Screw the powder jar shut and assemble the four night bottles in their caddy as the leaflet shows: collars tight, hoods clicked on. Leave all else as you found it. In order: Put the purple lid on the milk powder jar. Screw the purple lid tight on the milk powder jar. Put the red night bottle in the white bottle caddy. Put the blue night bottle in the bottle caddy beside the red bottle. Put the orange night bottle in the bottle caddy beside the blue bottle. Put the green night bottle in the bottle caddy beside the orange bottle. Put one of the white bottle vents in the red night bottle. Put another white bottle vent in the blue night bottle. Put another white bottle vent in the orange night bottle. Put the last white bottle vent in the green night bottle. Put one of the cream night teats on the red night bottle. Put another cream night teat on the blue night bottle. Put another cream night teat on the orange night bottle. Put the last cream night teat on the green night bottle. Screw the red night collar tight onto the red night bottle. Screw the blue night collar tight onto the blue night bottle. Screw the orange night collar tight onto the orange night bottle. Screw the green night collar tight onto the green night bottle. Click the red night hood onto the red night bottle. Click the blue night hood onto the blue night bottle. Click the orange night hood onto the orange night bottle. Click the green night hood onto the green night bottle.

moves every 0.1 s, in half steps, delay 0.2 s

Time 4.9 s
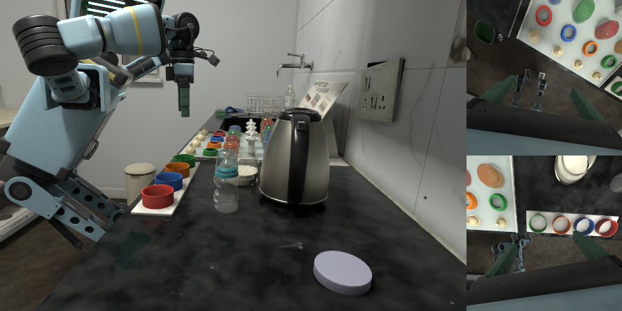C516 R468526452500600500524500403110e406487411 L452516551499600500524500403110e420475620

hold
R500502500 L500502500
Re499496498 Le501496502
Re499492498 Le501492502
Re499488498 Le501488504
R500502500e500486496 Le501486504
Re500480496 L502502499e501482504
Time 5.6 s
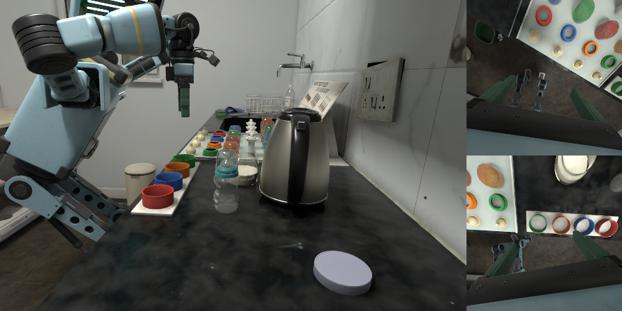C516 R468526452500600499524500403110e405486411 L452516551499600500524500403110e420474620

Re499478496 Le501480504
R500502500e499478496 Le501478504
Re500474496 Le501478504
Re499470496 Le500476504
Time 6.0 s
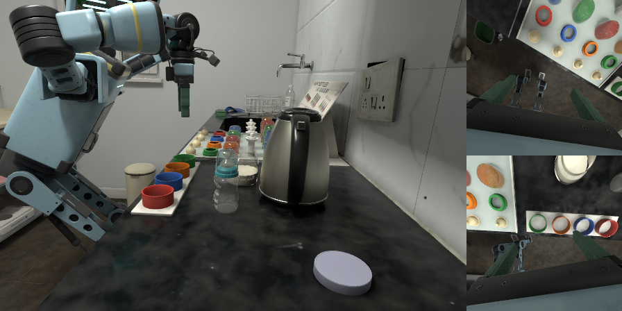C516 R468526452499600499524500403110e405482410 L452516551499600500524500403110e420470621

Re499470498 Le499476503
Re499472498 Le498478501
R500500500e499472498 L500498500e498480501
Re500476500 Le498482501
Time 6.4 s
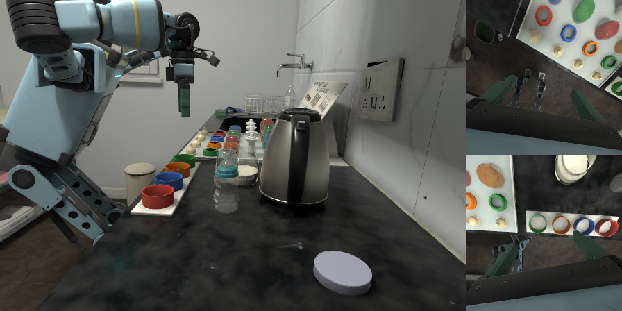C516 R468526452499600499524500403110e405476409 L452517551499600500524500403110e420465622

R502498499e500480500 L500498500e498486501
R500498500e500488500 Le498492501
hold
hold
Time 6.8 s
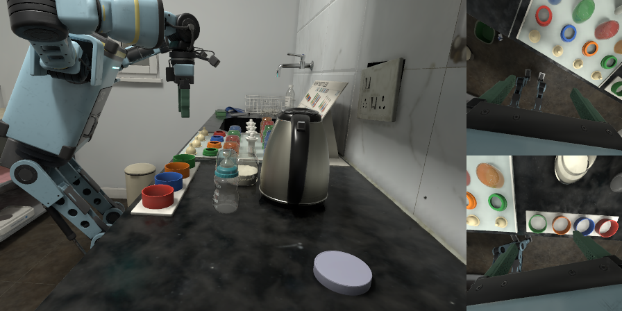C516 R468526452499600499524500403110e405470409 L452516551499600500524500403110e420461622

hold
hold
hold
hold
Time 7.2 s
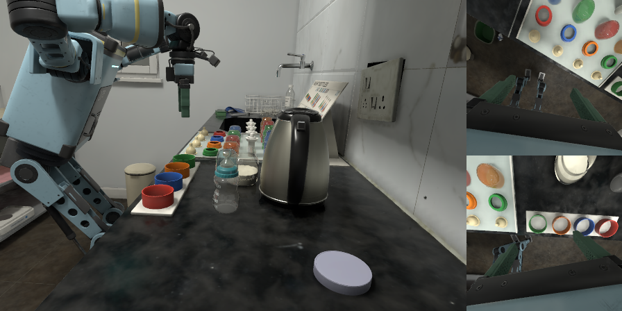C516 R468526452499600499524500403110e405470409 L452516551499600500524500403110e420461622

B500498499
B501496498
B502493497
B502490496
B503486495
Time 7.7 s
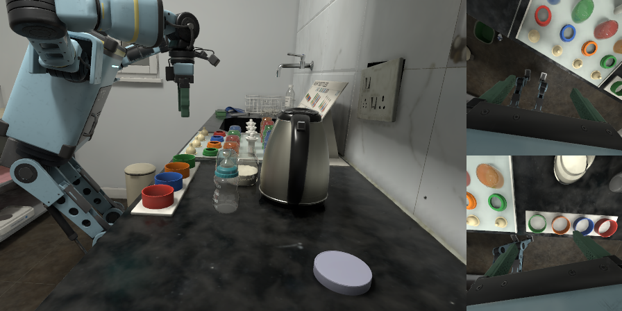C516 R468526451500600499524500403110e405470408 L452516550499600500524500403110e420461621

B504484494
B504481493
B504479492
B505476491
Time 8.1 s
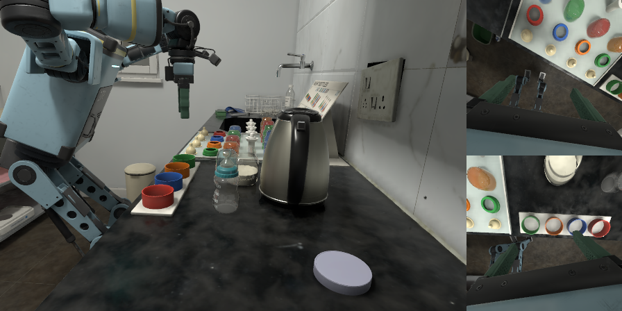C516 R469526444500600500523500403110e405470402 L455516543499600500522500403110e424461615

B506474490
B506471489
B507469488
B507468487
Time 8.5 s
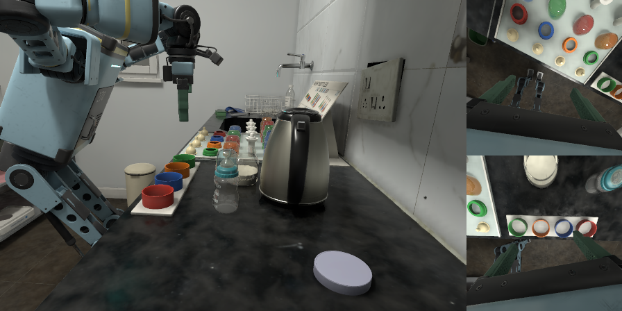C516 R471526431500600500520500402110e406470391 L459516531499600500520500402110e431461603

B507467486
B507465486
B508463486
B508462486
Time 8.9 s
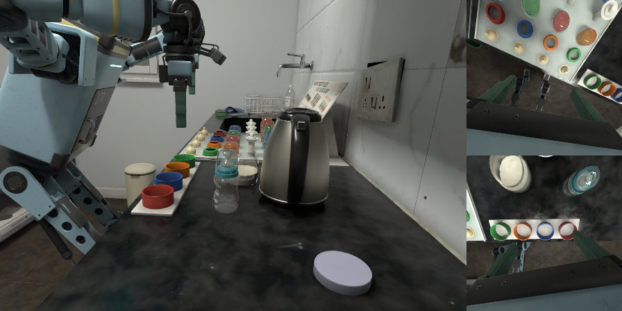C516 R473526413499600500516500401110e406470376 L465516513499600500516500401110e439461586

B508462485
B508461485
B508461485
B508461485
